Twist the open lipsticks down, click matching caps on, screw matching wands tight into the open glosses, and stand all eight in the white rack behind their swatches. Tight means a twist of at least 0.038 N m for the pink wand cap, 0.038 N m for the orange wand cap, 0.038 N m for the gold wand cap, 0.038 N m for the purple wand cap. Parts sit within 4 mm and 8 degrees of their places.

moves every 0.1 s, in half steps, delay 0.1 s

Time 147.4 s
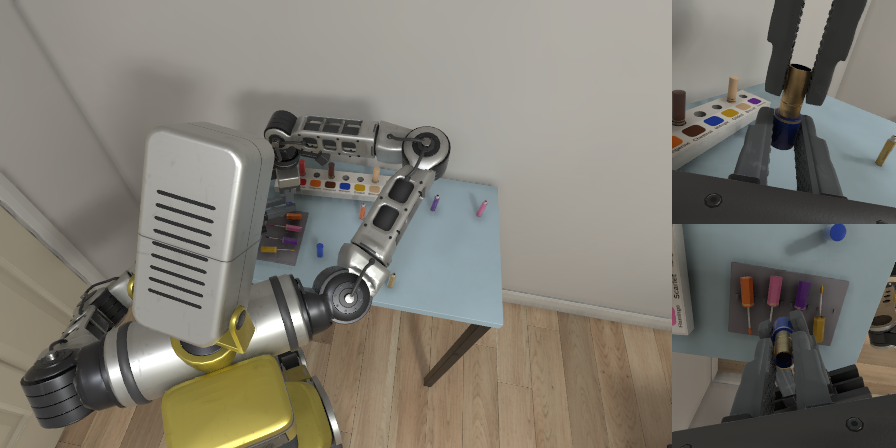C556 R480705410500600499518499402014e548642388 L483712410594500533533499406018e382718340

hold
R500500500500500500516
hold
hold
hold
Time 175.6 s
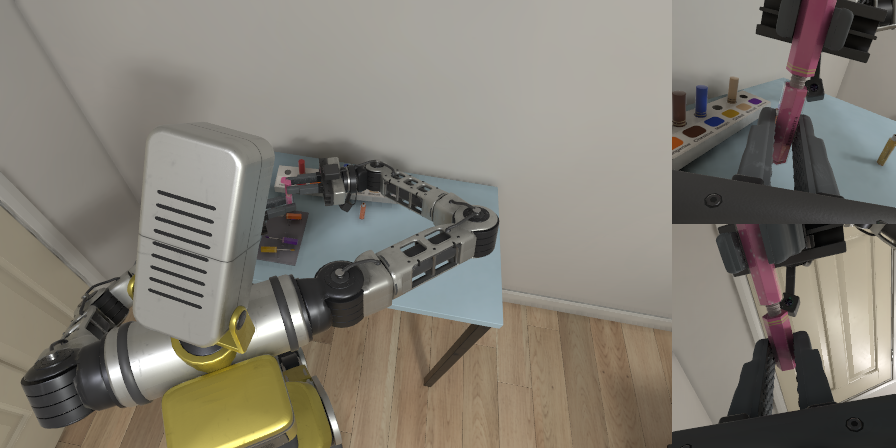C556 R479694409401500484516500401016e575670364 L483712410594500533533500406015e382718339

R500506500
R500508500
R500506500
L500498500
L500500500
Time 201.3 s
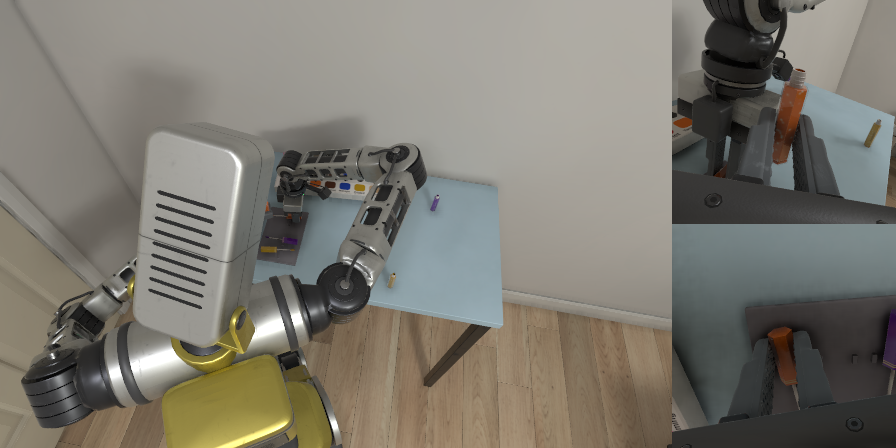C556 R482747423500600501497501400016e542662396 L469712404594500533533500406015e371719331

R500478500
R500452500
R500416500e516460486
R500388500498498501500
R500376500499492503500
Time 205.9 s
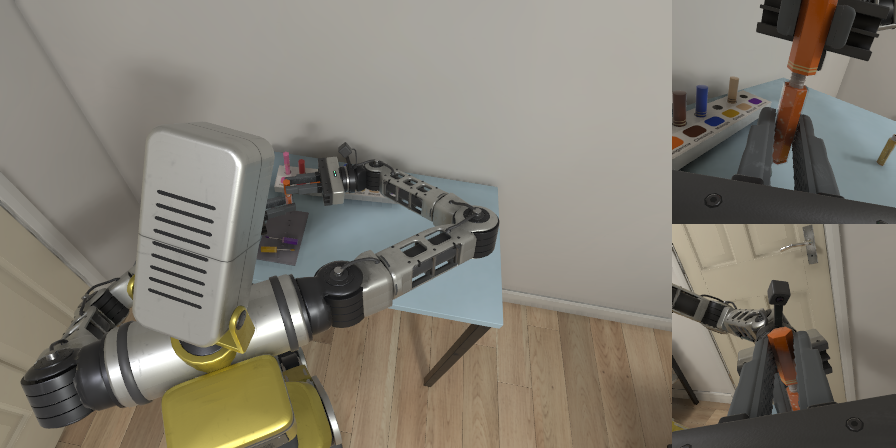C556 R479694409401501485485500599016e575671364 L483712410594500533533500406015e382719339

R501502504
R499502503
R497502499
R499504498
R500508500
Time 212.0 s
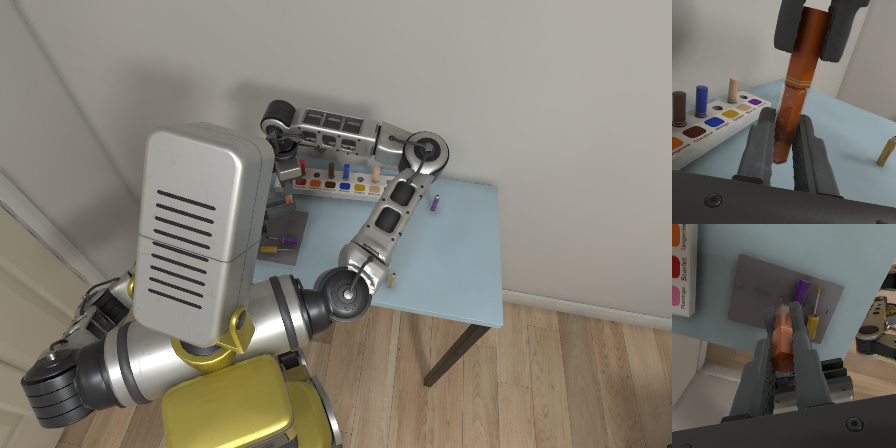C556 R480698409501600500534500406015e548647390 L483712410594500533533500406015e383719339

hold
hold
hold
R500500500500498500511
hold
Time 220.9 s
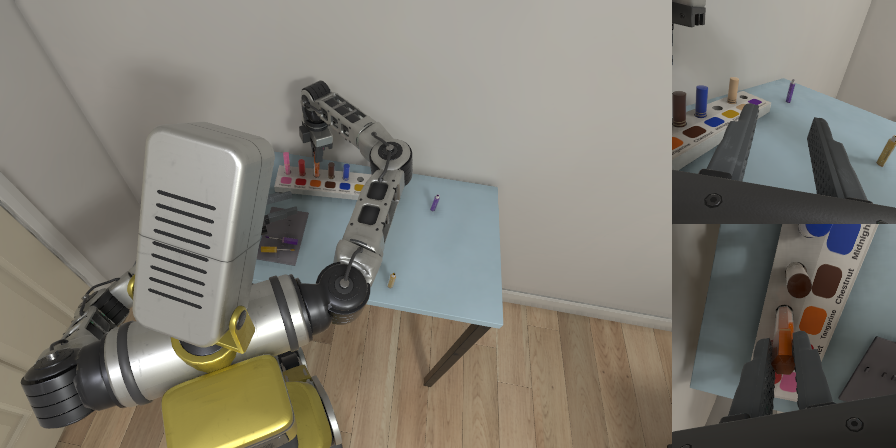C556 R496724458500600500538500407016e536662399 L483712410594500533533500406040e382719339

R500510500
R500512500
R500512500
R500510500
hold
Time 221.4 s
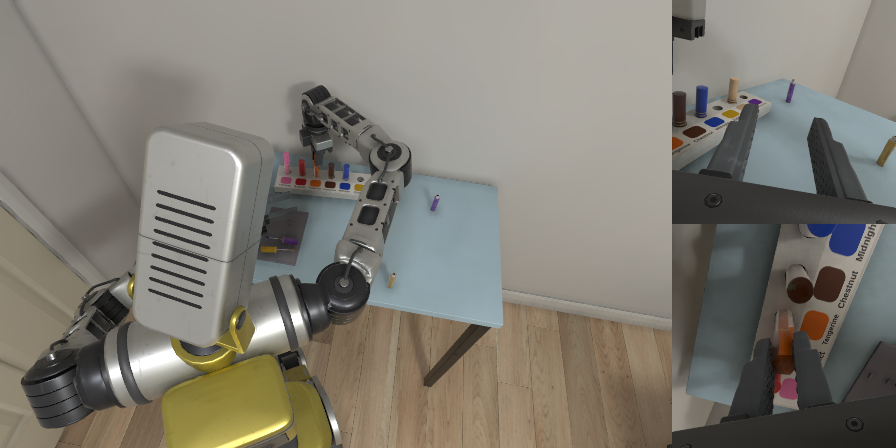C556 R496727458500600500538500407016e536663399 L483712410594500533533500406040e382719339

hold
R500502500500500500514
hold
hold
hold
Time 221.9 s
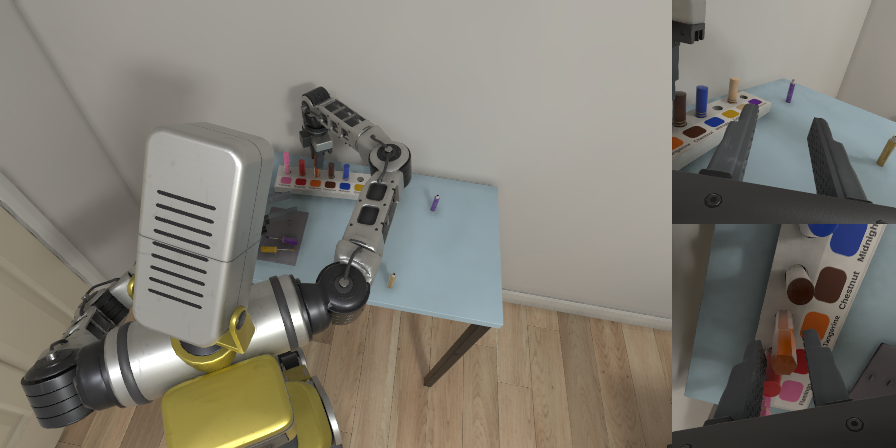C556 R496728458500600500538500407030e536663399 L483712410594500533533500406040e382719339

R500498500
R500482500
R500462500
R507442483499500503500
R521432461497498505500
R540454432496496506500
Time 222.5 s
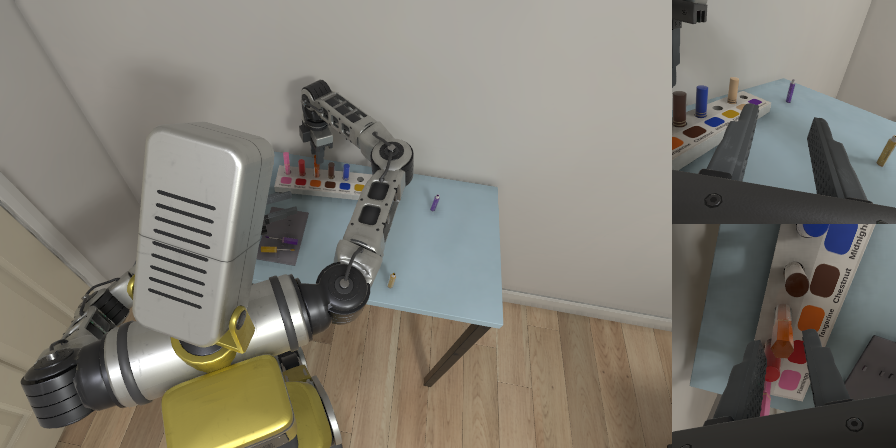C556 R496721457499600500538500407030e538660398 L483712410594500533533500406040e382719339

R554490404496496506500e598494441
R562512390496496506500
R563518386496496506500
R563520388496496506500
R563520388494494508500
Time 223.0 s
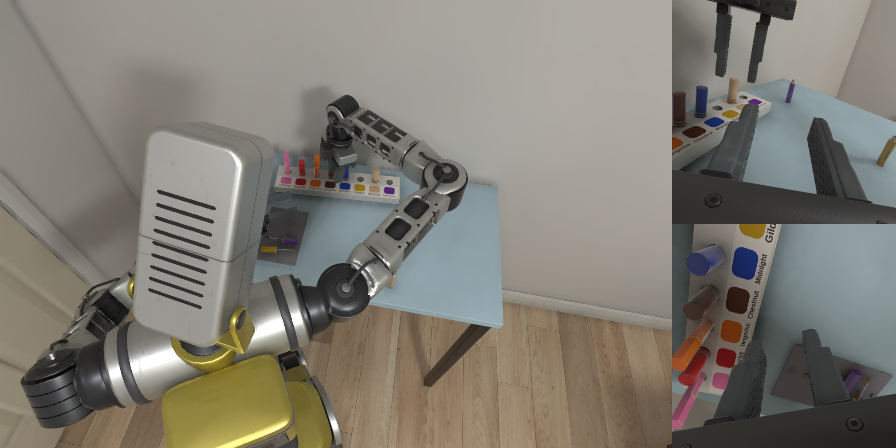C556 R510717433494600497541500409030e562660381 L483712410594500533533500406040e383719339

R563520388494494508500
R563520386496496506500
R563520388496496506500
R563520388496494506500e536542370
R562520388496496506500e525542361
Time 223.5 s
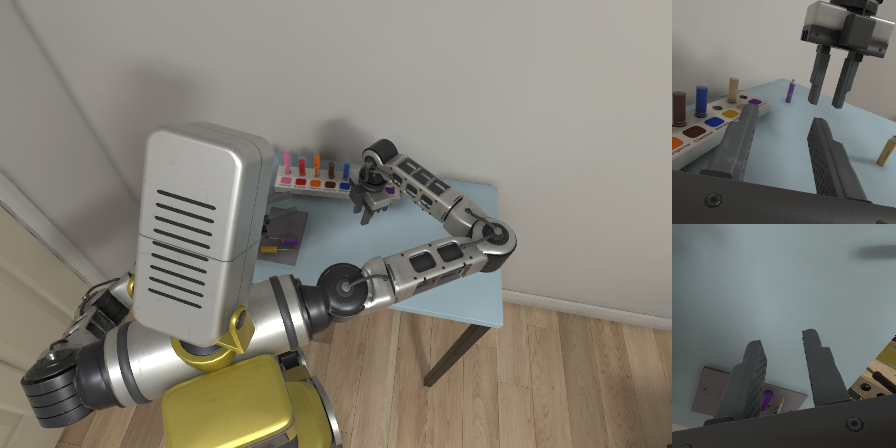C556 R527722403488599494545500411030e581669352 L483712410594500533533500406040e382719339

R560520391496496506500e509540358
R555518401496496506500e494528371
R546514419496496506500e488520388
R535510440
R523506461498498501500
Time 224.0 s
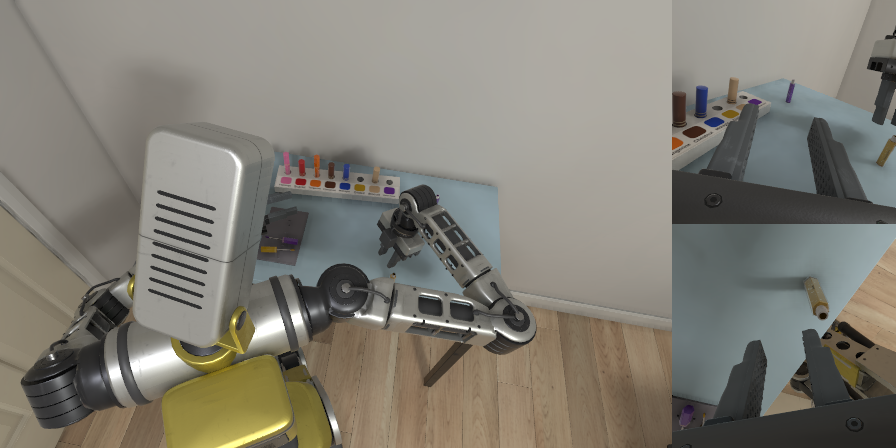C556 R542726376482598491548500412030e582678316 L483712410594500533533500406040e382719339

R512504479498498501500
R506502492
hold
hold
R501518502500504500500
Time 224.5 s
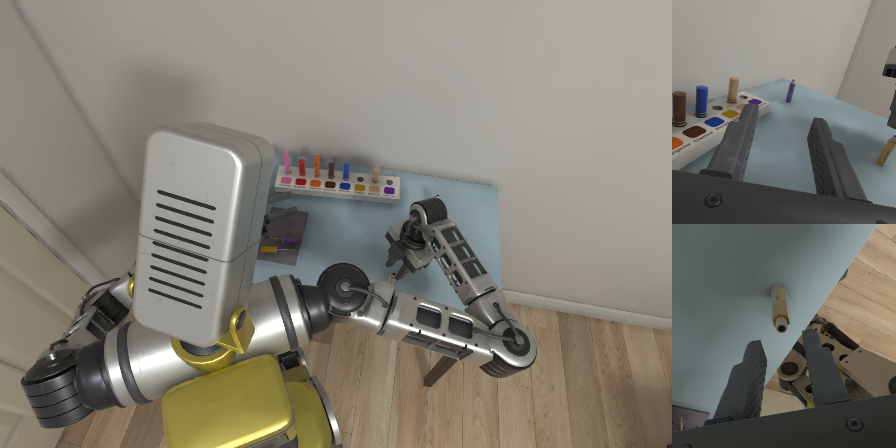C556 R545727370482598490549500413030e581679309 L483712410594500533533500406040e382719339

R503536501500506500500
R503544501e498508494
R500542500
R500534500
R500522500
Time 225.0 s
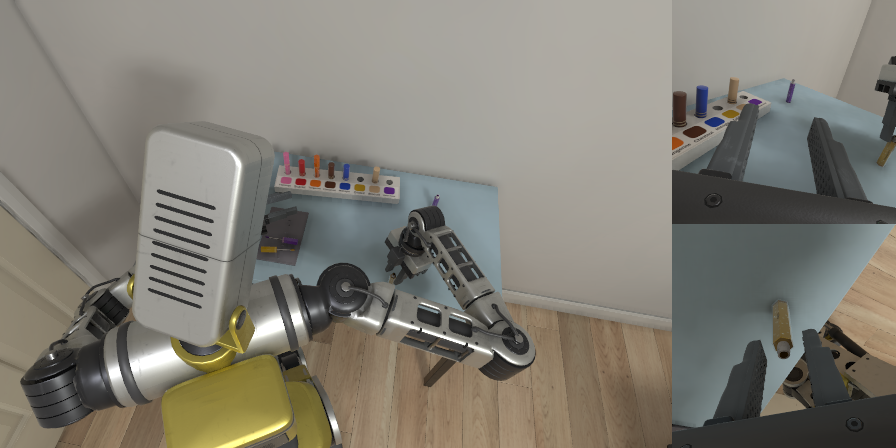C556 R545736371481598490547500412030e580679308 L483712410594500533533500406040e382718339

R500512500
R500506500500500500470
hold
hold
hold
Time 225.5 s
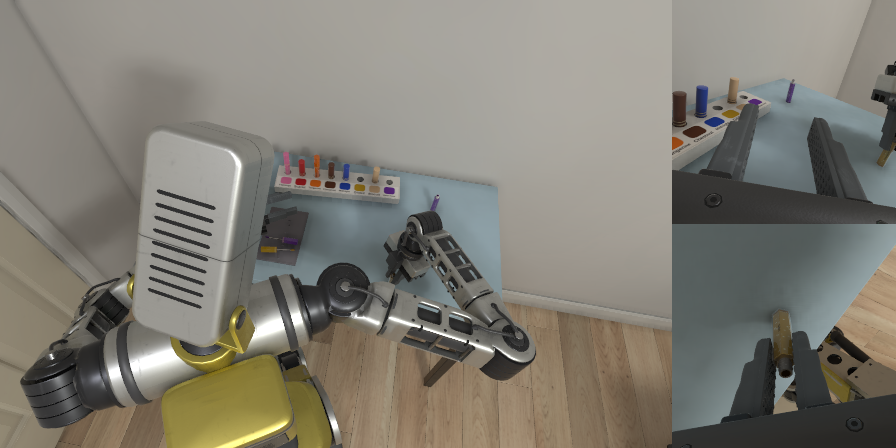C556 R545739371481598490547500412015e580679309 L483712410594500533533500406040e383718339

R498496501
R497476503
R490452508502498499500e501504510
R471428520502484499500e509500546
R450414538502470499500e519488587
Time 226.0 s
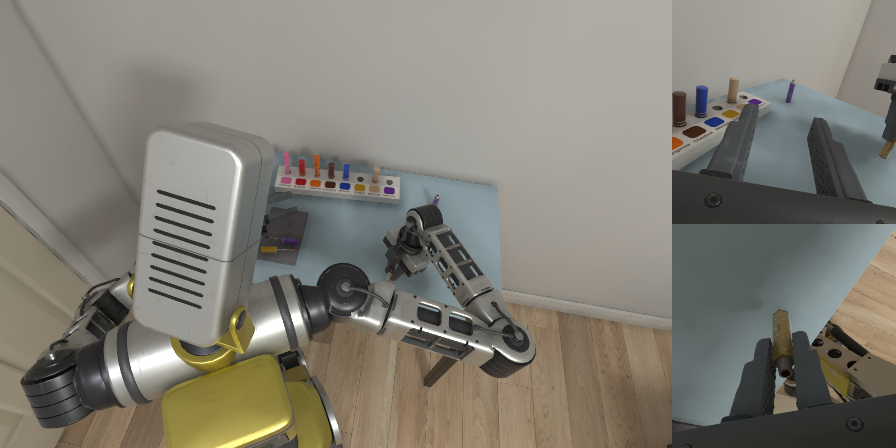C556 R544732372482598491548501412015e581679309 L483712410594500533533500406040e383719339

R425422559499462498500e519476637
R406438572499460498500
R398450581500460500500
R397454581500460500500
R395454582500460500500
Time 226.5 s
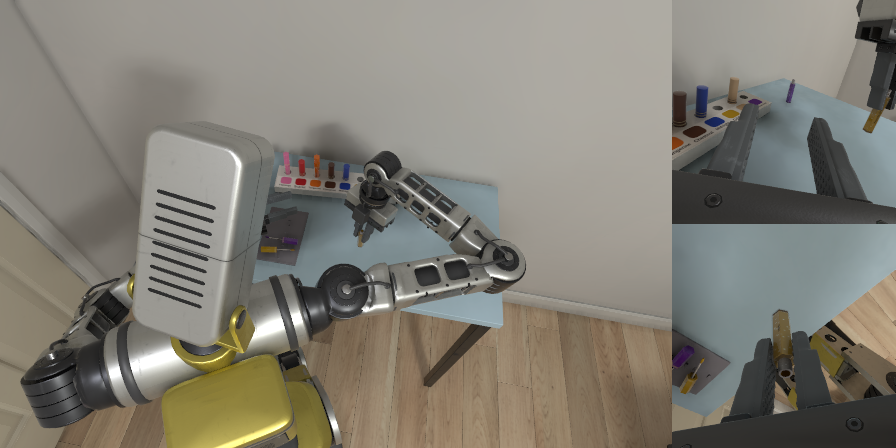C556 R521714389488598485576500435015e582671345 L483712410594500533533500406040e383718339

R395454582501460502500
R392458579501460502500
R391466571501460502500e400454610
R395490544499460503500e408464584
R406512517499462503500
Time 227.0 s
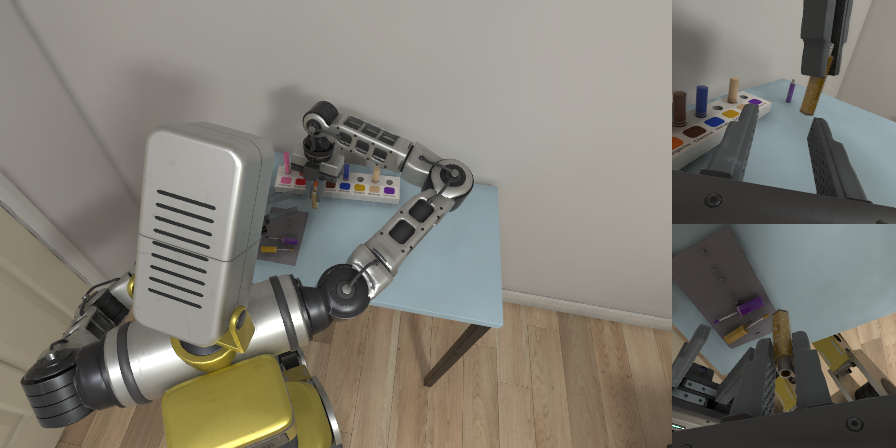C556 R493704409494598481594499467015e561658382 L483712410594500533533500406040e382719339

R432524500501476502500
R459522493501490502500
R483512493
R495504497
R500500500500500500500
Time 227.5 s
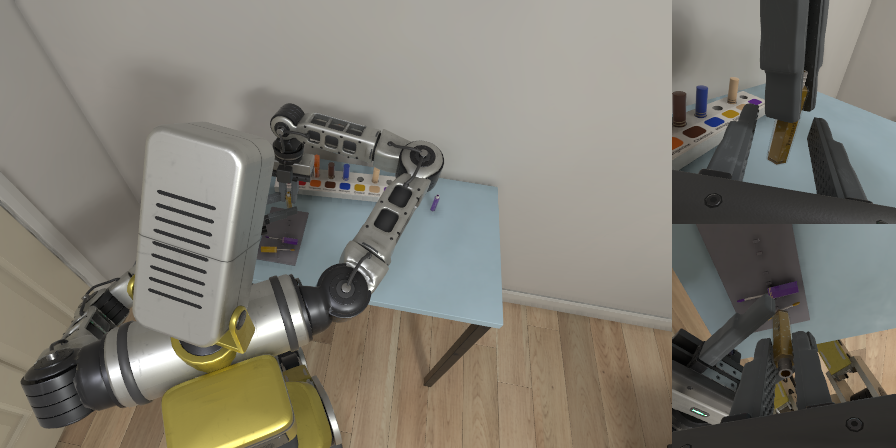C556 R480708409496598479598500481015e548656392 L483712410594500533533500406040e382719339

hold
L500500500500500500460
hold
hold
hold
R500500500500500500515
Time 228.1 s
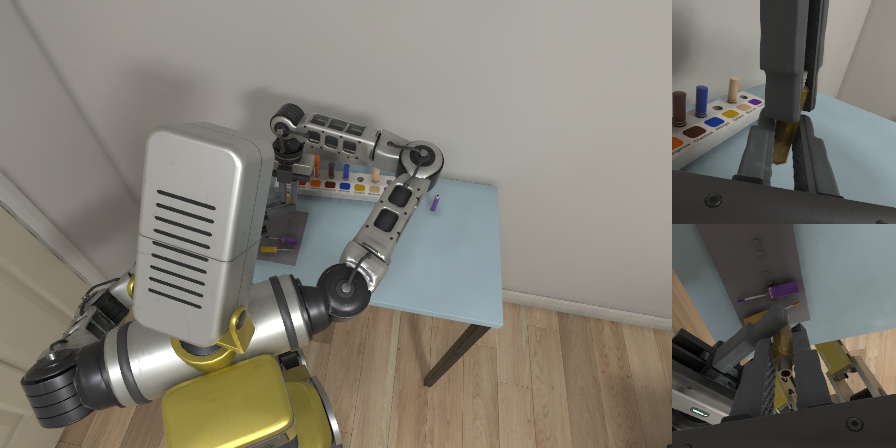C556 R480708409496598479598500481015e548656392 L483712410594500533533500406015e382719339

hold
hold
hold
R500498500
R500480500500498500500
R498462501503490501500 L496500501
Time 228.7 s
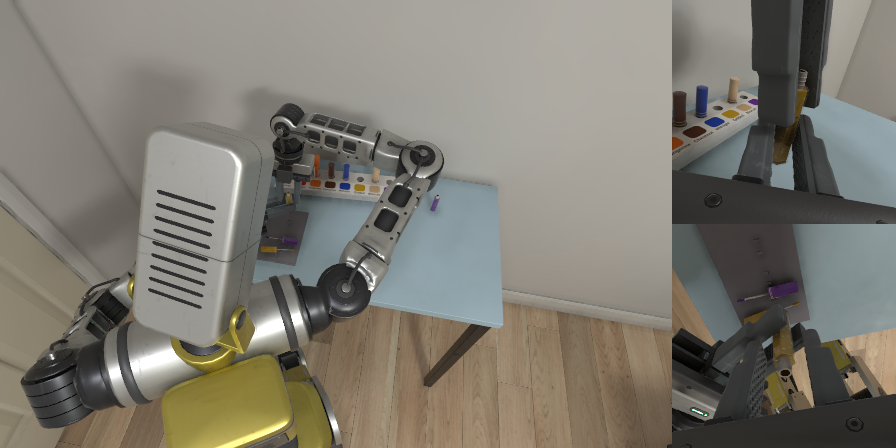C556 R480707409496598479598500481030e548656392 L483712410594500533533500406015e382719339

R494468496506462506500 L483500512
R487490492510432511500 L466500524
R477528482512414511500 L445500542
R468558475514408510500 L427500554
R463574472514404510500e480524515 L417500562
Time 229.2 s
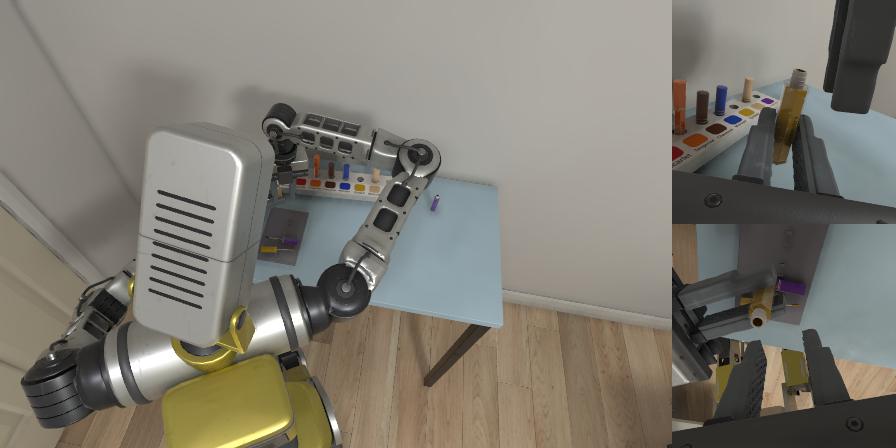C556 R476706406498599486594507533030e547655393 L474712417594500533533500406015e382718339

R463578472512404511500e475520515 L416500562
R463578472511404507500e472528518 L422500558
R466574474512406504500e464528518 L433500550
R469566477509416503500 L451498536
R474556479509430501500 L466500524
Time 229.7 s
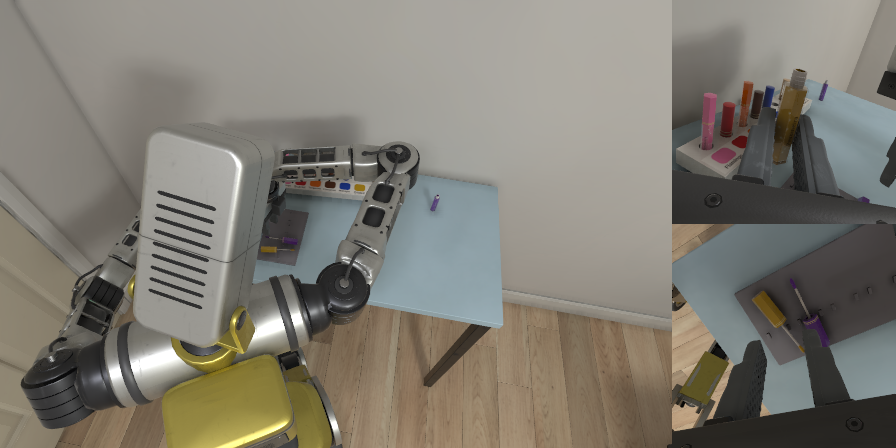C556 R467727399500600496534504594030e539662397 L454712432594499533533500406015e381713344

R482538485507450502500 L483500512
R488526489504468501500
R494512496502484499500
R497504499500494500500
hold
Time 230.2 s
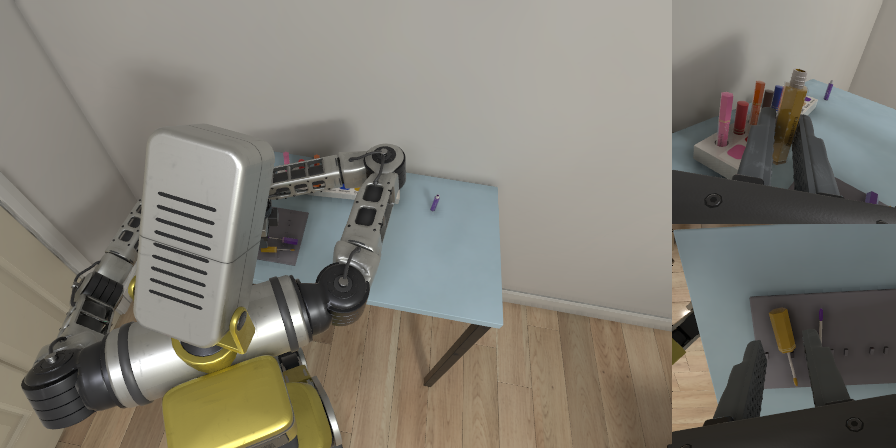C556 R463734396500600500500500600030e534666400 L450712434594500533533500406015e381711346

hold
R501520497500502500500
R503542495500504500500
R503552495
R501550497
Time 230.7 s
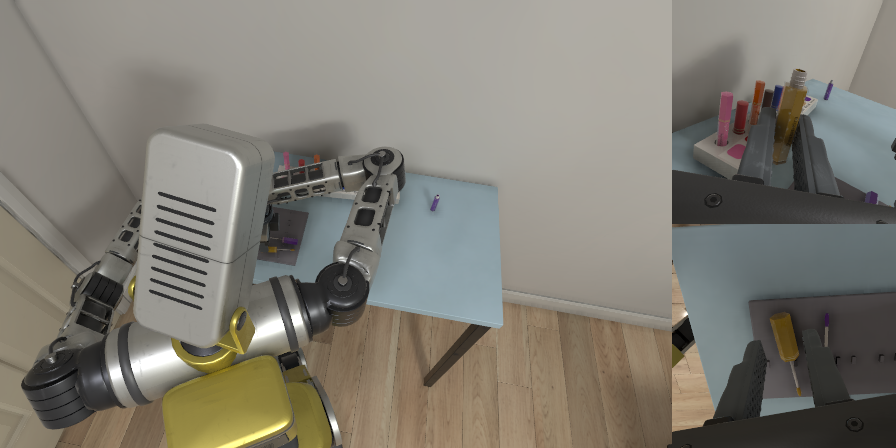C556 R463740395500600500501500600030e533668400 L451712434594500533533500406015e381711346

R502540499
R500526500
R501514502
R500506500500500500470
R500502500
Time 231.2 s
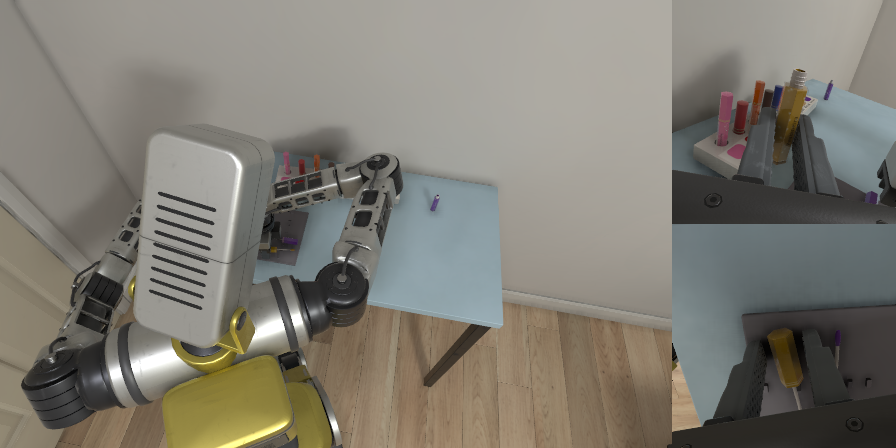C556 R463748395500600500501500600029e533673400 L451712434594500533533500406015e381711346

hold
hold
R500498500
R500480500499500504500
R501452502498500511500 L504500499
R504418507495496535500e580470467 L517498488
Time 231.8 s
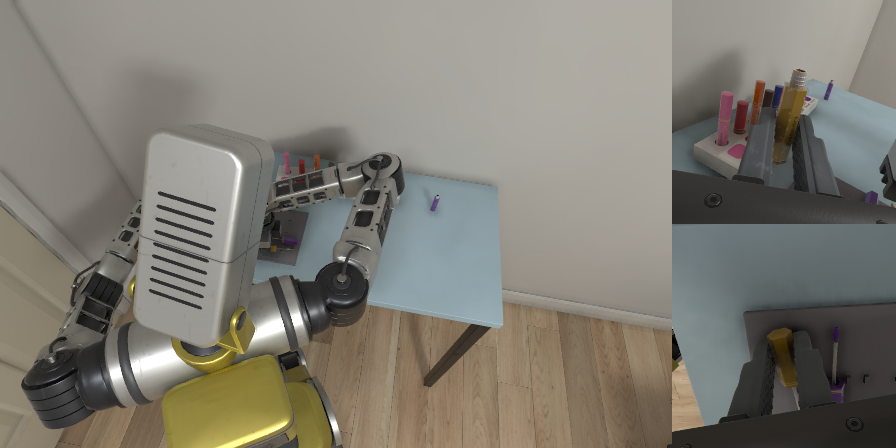C556 R463745395498600500501500600016e533673400 L450712434594500533533500406015e381711346

R509392514491492562500e632472434 L534500476
R519376519489492580500 L556500460
R525368525489492586500 L573504448498500501500
R529362528492492587500 L581498441
R532360531493492585500 L581500439
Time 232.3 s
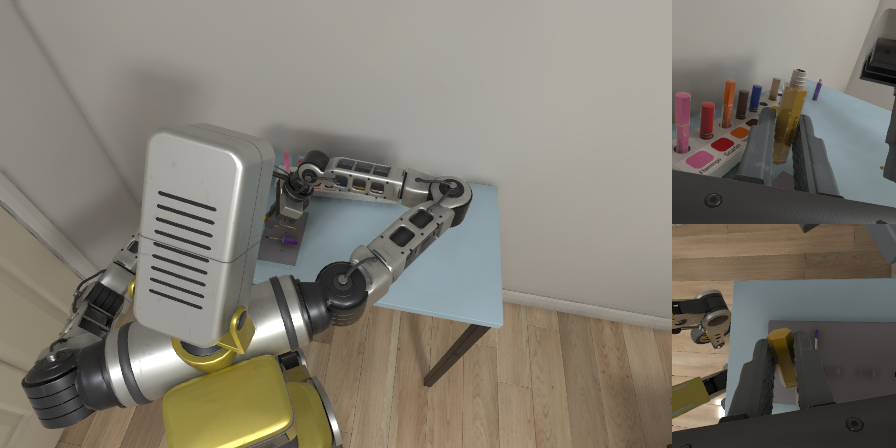C556 R468714400441580490493507600016e564668380 L464712424594500533533500406015e380715342

R532360531495494584500 L574500443
R534362531495496584500 L567500450
R533384529496498582500 L552500461
R529416524498498575500 L536500475
R521462518498500551500 L519500487
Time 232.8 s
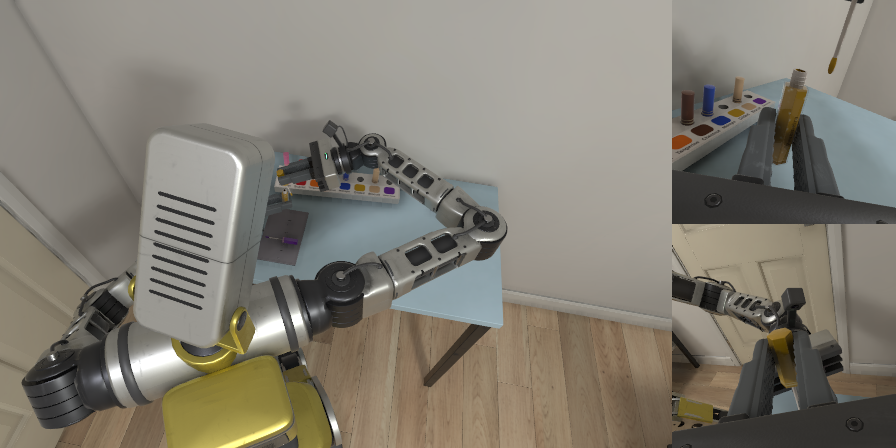C556 R477681407403518485485502599016e577668362 L481712411594500533533500406015e382719339

R510500511498502526500
R503514503499500511500
R500510500
hold
hold
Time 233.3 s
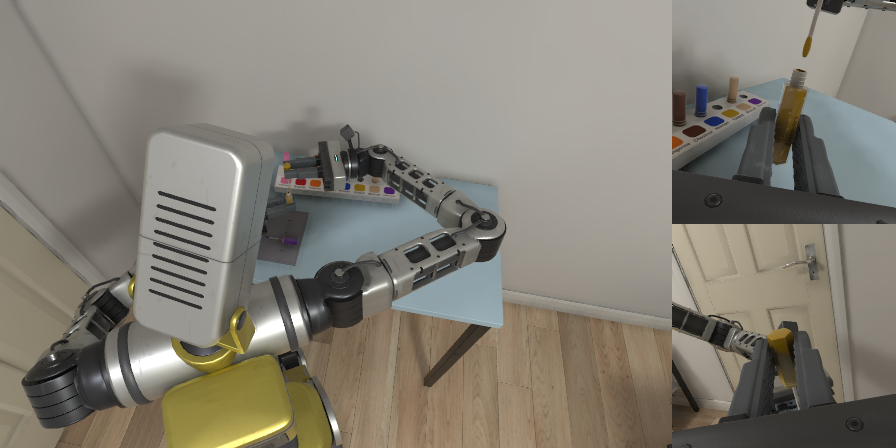C556 R479680409401500485485499599016e577669361 L483712410594500533533500406015e382719339

R497502499
R496508499
R497520499
R500534500498500501500
R500546500
R501552502
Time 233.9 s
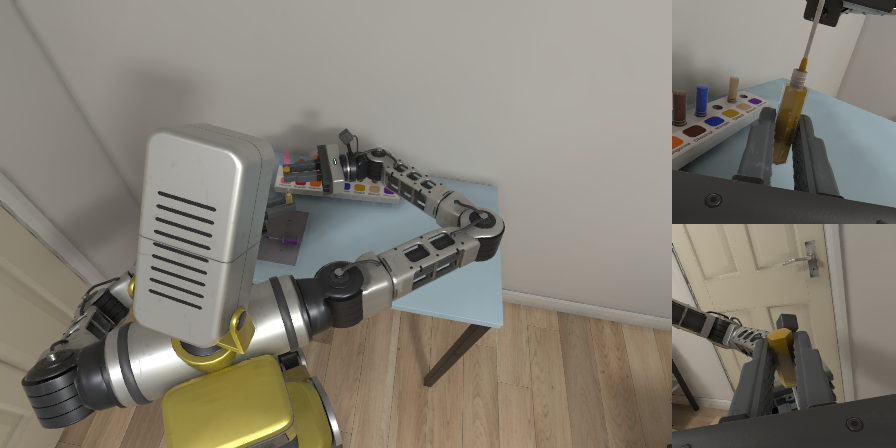C556 R478684409401500485485500599016e577670362 L483712410594500533533500406015e382719340

R499544504
R499534503
R497520499
R499508496
R501502496
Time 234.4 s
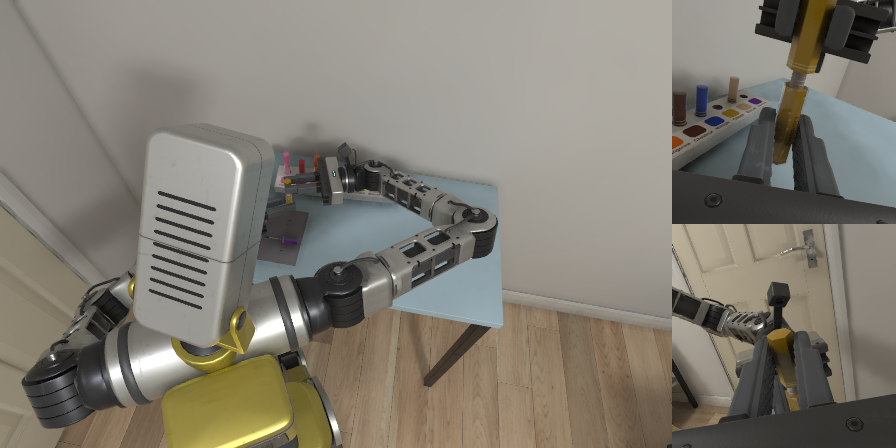C556 R478694409401499485485500599016e575672364 L483712411594500533533500406015e382719340

R504500499
R503500501
R501500504
R499502503
R497502499
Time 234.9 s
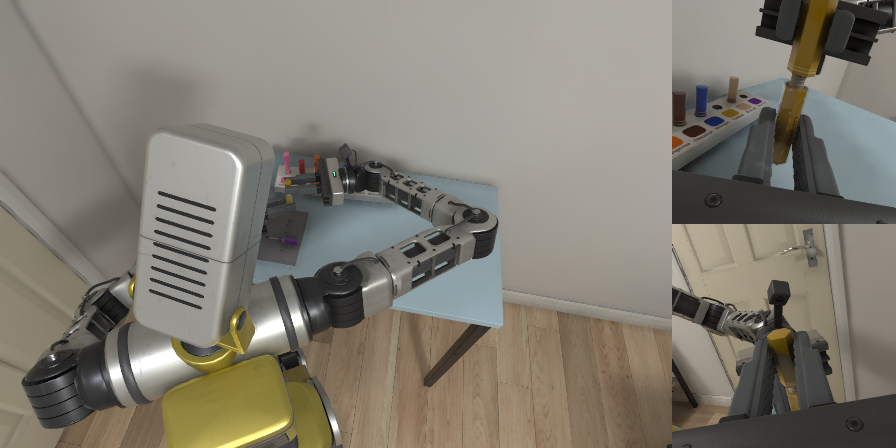C556 R478694409401499485485500599016e575672364 L483712411594500533533500406015e382719340

R499506498
R500508500
R500506500
hold
hold
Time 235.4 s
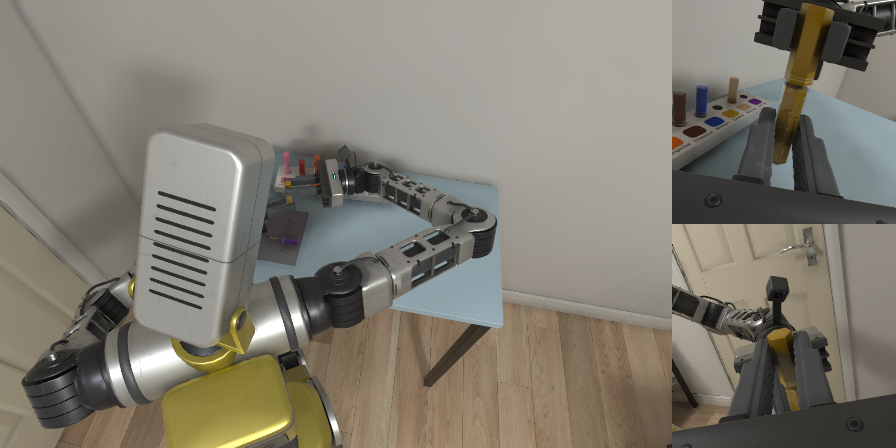C556 R478696409401499485485500599016e575672365 L483712410594500533533500406015e382719339

R500500500502500499520
hold
hold
hold
R500500500501498496500
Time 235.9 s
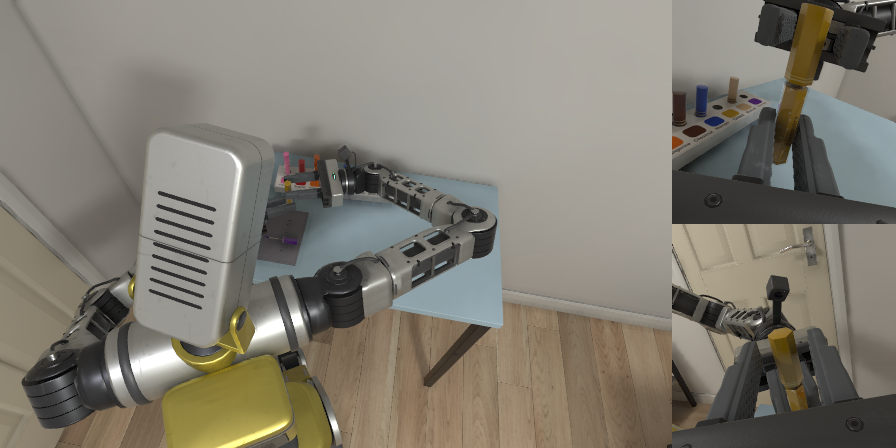C556 R478696409401500485485499599036e575672365 L483712411594500533533500406015e382719339

R499502498503496478500
R499502498507492459500
R501502497511486444500
R502506499514478436500
R503506501519472432500e471486552
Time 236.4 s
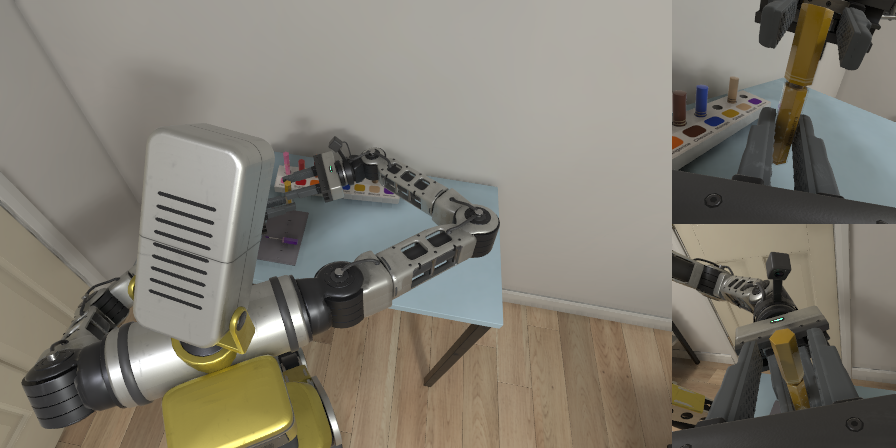C556 R478696409406526479478499598036e575670365 L483712410594500533533500406015e382719339

R503506503524468433500
R504506501528462438500
R504506501530456444500
R504504501532450451500
R504504501536444456500e439466552
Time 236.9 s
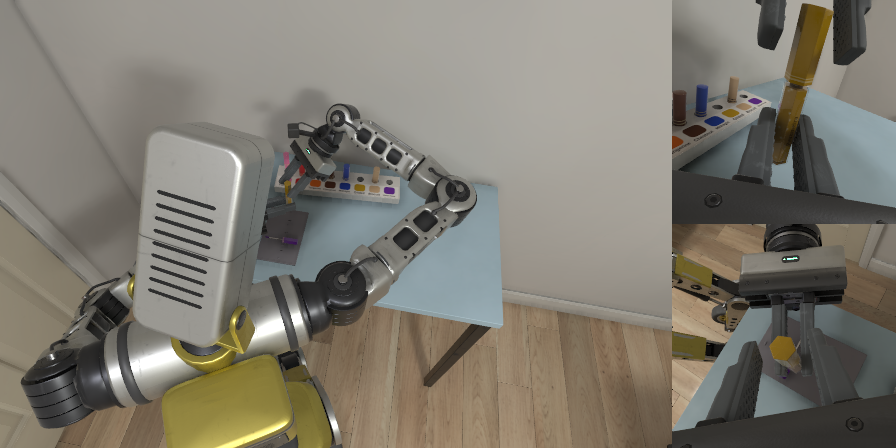C556 R479697409446577467447499585036e563666381 L483712411594500533533500406015e383719339

R504504501538440462500
R503500501538436468500
R503502501538432476500
R501502502537428483500
R501500502532426489500
